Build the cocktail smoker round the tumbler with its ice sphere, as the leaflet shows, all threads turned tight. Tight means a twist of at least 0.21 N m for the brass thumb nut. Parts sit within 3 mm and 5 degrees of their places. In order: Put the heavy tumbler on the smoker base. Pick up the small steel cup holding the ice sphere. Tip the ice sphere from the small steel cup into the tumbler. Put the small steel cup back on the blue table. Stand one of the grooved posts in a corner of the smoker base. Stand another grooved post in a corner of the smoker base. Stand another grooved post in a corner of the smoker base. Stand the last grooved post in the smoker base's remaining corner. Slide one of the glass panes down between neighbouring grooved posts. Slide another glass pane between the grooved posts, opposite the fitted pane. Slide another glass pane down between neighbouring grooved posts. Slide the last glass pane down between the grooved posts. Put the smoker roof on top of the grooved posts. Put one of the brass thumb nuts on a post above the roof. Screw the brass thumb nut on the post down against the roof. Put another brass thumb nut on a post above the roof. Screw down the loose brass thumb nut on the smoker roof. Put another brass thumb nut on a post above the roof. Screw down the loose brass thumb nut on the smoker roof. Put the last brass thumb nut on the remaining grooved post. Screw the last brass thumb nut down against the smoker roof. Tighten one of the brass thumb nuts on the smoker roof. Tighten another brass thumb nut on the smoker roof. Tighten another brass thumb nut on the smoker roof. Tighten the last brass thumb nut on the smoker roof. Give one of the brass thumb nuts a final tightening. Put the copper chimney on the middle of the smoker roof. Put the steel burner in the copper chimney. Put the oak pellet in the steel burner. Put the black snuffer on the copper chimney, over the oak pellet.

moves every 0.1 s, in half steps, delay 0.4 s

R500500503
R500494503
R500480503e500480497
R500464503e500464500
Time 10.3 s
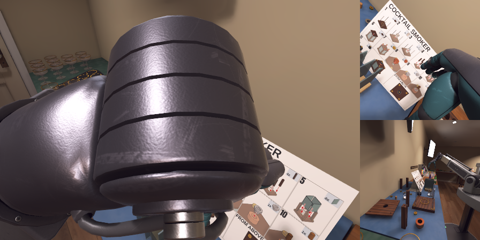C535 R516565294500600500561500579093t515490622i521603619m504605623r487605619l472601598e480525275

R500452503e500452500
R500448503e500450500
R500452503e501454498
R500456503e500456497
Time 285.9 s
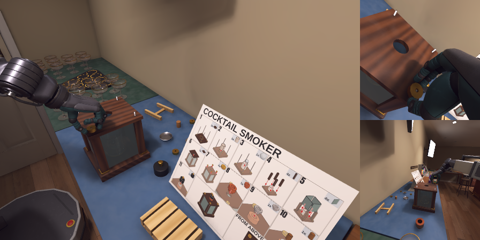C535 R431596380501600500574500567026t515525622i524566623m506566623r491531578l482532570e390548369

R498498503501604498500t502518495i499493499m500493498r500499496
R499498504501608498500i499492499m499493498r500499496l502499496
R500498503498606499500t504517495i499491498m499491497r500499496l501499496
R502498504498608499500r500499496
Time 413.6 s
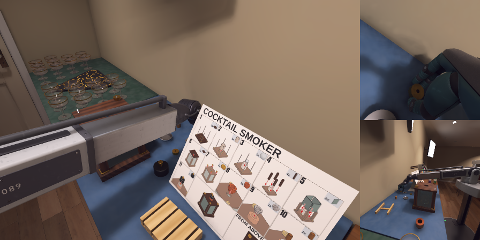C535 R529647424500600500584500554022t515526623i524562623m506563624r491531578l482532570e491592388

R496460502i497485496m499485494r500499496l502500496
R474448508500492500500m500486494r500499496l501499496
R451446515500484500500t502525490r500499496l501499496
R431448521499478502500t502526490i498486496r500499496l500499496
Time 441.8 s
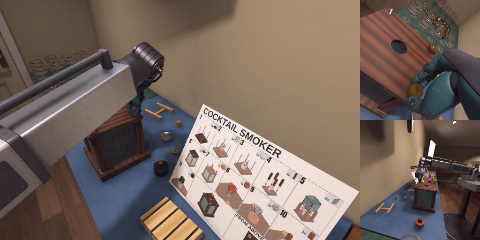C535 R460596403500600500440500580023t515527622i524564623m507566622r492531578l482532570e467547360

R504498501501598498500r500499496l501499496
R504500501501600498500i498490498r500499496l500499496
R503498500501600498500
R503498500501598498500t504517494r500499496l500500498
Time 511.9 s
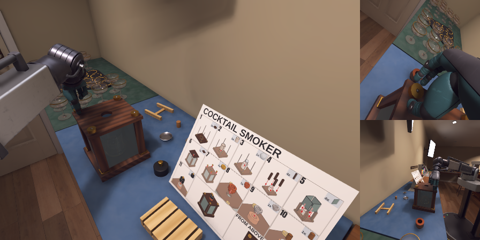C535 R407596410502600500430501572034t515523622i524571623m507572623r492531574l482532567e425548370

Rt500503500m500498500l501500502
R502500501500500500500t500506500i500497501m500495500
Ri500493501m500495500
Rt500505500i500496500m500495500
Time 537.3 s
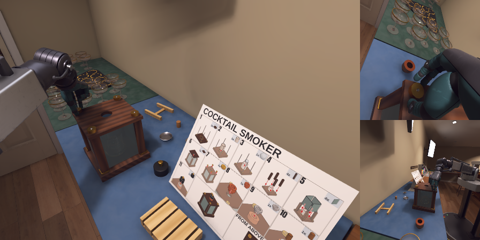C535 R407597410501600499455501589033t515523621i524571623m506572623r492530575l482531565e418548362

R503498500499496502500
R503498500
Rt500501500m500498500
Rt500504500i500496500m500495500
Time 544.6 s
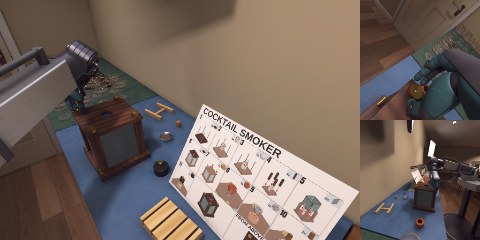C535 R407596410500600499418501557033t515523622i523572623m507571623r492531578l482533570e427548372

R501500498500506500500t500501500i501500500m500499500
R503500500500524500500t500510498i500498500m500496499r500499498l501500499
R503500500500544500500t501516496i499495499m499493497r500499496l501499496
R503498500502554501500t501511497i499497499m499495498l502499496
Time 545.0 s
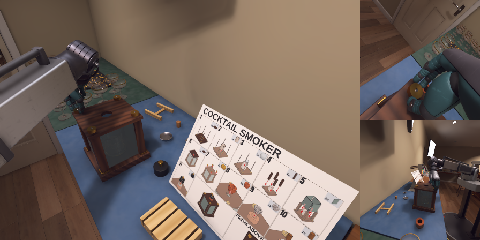C535 R407596410500600499418501557025t515525622i523566623m507565623r492531578l482532570e427548372

R503498500502556501500t502511497i499497499m500495498r500499496l502499496
R502498501500556500500t503513496i500496499m500495498r500499496l502500496
R500498500501556498500t503515496i499495499m500494498r500499496l501499496
R500498500501556498500t503517495i499494499m500493497r500499496l501499496
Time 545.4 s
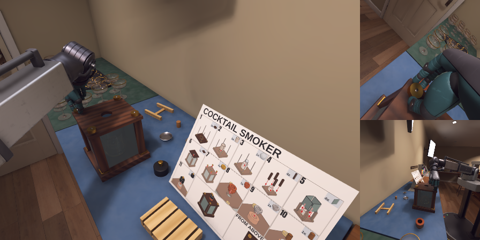C535 R407597410500600499433501574021t514528622i523564623m506563623r492531576l482532568e423548366

R502498501502556501500t503518494m500492497r500499496l500499496
R502498501502556501500t503517494r500499496
R502498501501556498500r500499496l500500497
R502498501501556498500t504516494m499493497r500499496
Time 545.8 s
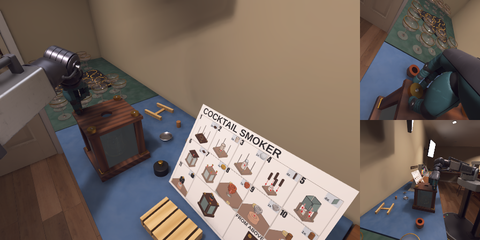C535 R407597410500600499469501595021t514528622i523564622m506563623r492530572l484531563e415548359

R502498501500558500500
R503498500500556500500t505516495r500500497l500501499
R503496500501556498500
R503496500501556498500
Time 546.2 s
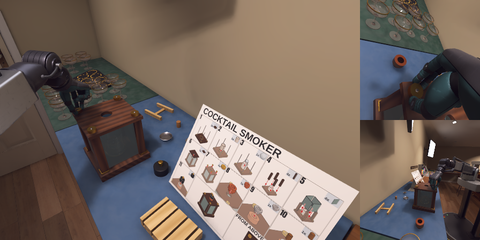C535 R407597410500600499510501599020t514528622i523564623m506563623r492528568l483530559e405548357

R502498501500556500500t505516495i499494498m500492497r500501498
R502498501500558500500
R503496500498556499500
R503496500498542499500
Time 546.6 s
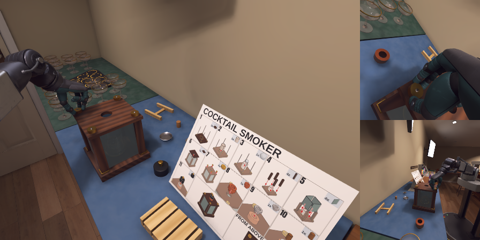C535 R407596409500600500550500587020t513529622i523564623m506564623r492528565l483531557e396548359

R503500500500488500500t508516494m500490496r499500498
hold
hold
hold
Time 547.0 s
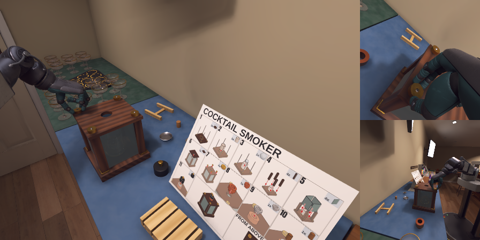C535 R407596409500600500579500561020t512529621i523564622m506564623r492529564l483531557e389548365

hold
R503500500
hold
hold
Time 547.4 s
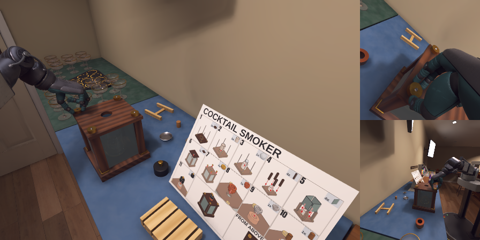C535 R408597409500600500574500568020t515529621i523565622m506563622r492529564l483531557e391548362

Rt505516495i499492498m499493497
R503500500
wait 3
R500500503t504514495m500494498
R499498504t502506498i499497499m500498499r500500499
Rt501500500i500501500m500501500r500500501
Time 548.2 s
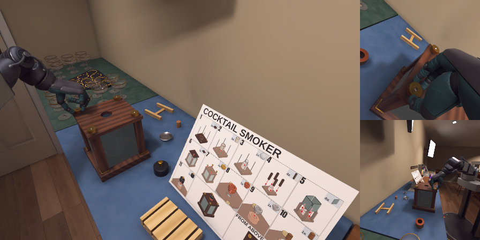C535 R408597409500600500574500568019t515529621i524565622m505562622r492529564l483531557e391548362

R500500503502496501500t501500500r499500500
R500500503500474500500t501500500i500501500m500501500r500500499
R502500501500454500500t501500500i500501500r500500499
R503500500500464500500t501499499i500502500m500501499
Rt500496499i500504500m500503499
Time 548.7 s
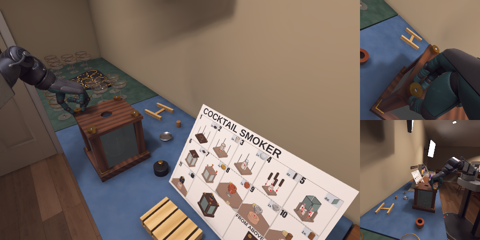C535 R407596409500600500573500568023t514527622i524566622m505564622r492529565l483531557e391548362

Ri500502500
Rt500497500m500503500r500500501l500500501
Rt500501501i500502500m501501501r499503513l499501514
Rt500503501i500499500m501498501
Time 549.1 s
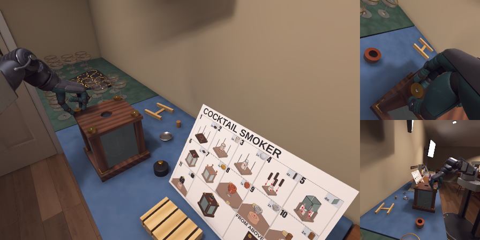C535 R407597409500600500555500583026t515526621i524568622m505566622r492529565l483531557e395548359

R503500502t500504501i500499501
Rt500504501m501496501
Rt500504500i500498500m500496500
Rt500499500i500495500m500495500
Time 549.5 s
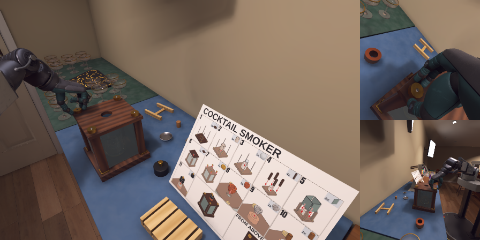C535 R407597409500600500555500583030t515525621i524570622m506568622r491530575l482531567e396548359

Ri500493500m500499500
R503500500
R503500500499502502500i500494499
R503500500499506502500t501507498i499497499m500496498
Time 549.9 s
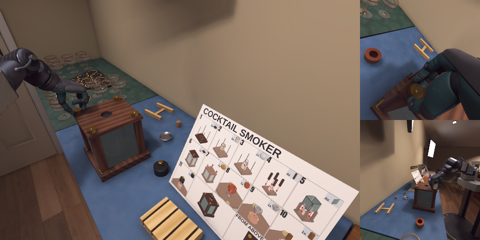C535 R407597410500600500556500583024t515527622i524567623m506565623r491532578l481532570e396548359

R503500500502512501500t502518494i498491498m499490496r500499496l501500498
R501500498502518501500t502524492i498489497m499487495l502499496
R504498498500520500500i498488497r500499496
R504498498500522500500t503521493r500499496l502500496
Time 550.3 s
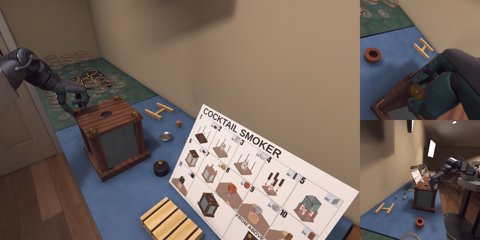C535 R407597410499600500557501582023t515526622i524563623m506564623r491532578l481532570e395548360

R504498498500522500500t504522492i498488497m500487495r500499496l502500496
R504498498498522499500t506525490i498486496m500485494r500499496
R504500498498522499500t507528488i497485495m499484492r500499496l501499496
R504500498500522500500t508529487i497485495m499483492r500499496l500499496
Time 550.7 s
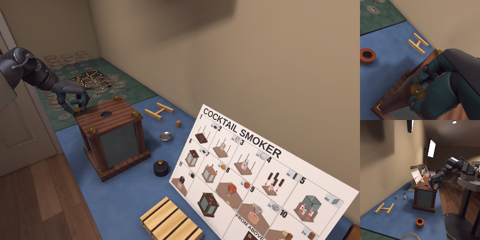C535 R407597410499600501568500573019t513528621i524562623m506563623r491531574l483531566e393548361

R504498498500522500500r500499496
R504498498500518500500r500499496l500500497
R504498498500512500500t509529487i496485495r500500496
R504498498499508502500r500500496l501501498
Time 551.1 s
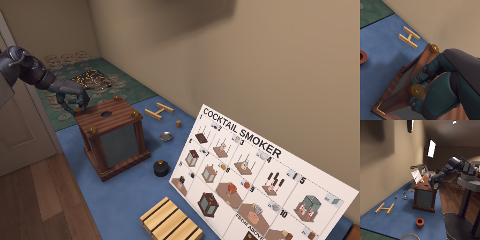C535 R407597410500600501579500561019t512529621i524561623m506563623r492529570l483530561e390548364

R503498500499508502500
R504498498500508500500t510529487i497484495m497482492r500500497
R504498498500508500500
R504498498500508500500
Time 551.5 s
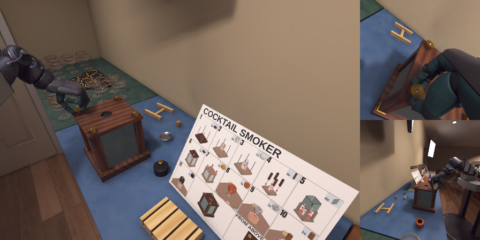C535 R407597410500600501585500553019t512529621i524561622m508564623r492529566l483530557e388548366

R504498498500508500500t511530487m500483492r500500498
R503500500500498500500
hold
hold
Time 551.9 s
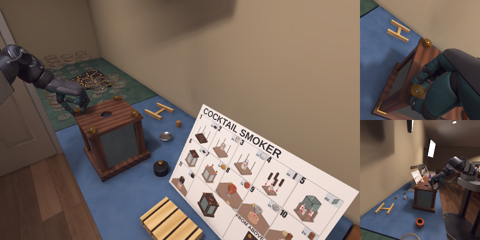C535 R407597410500600501587500549018t512529621i525561623m505563623r492529565l483531556e387548367

hold
hold
R502498501500504500500
R503498500500512500500
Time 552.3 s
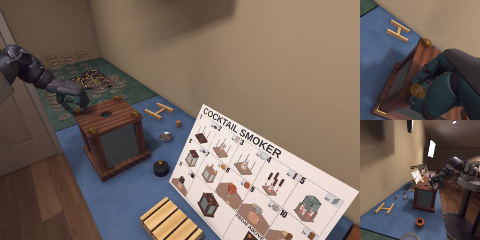C535 R408597409500600501587500550019t513528622i525561623m506563623r492529564l483531556e388548367

R504498498500518500500
R503498500500520500500
R503498500499520502500t511530486i495483494l500500501
R503498500499520502500
R503498500500516500500
hold
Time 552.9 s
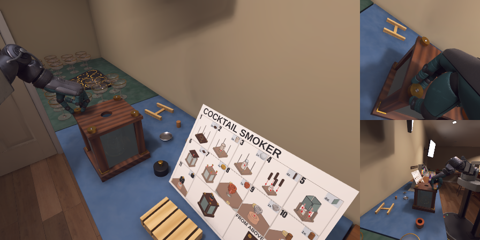C535 R408597409500600501591500542019t513529622i525562623m506563623r492529564l483531556e386548369

hold
Rt511530486m499485493
hold
R502498501502504501500
